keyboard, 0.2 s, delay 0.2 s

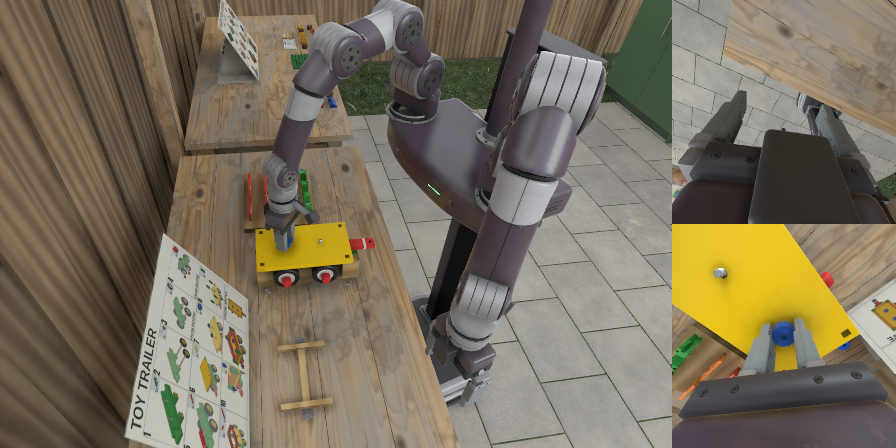R -106 804 777, -1 100 0, -41 0 -91, 28. L 220 711 377, 0 100 0, -41 0 91, 94. Base. Camera 1693, 2 69 72, 100 -3 0

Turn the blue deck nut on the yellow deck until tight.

R> e25 x28
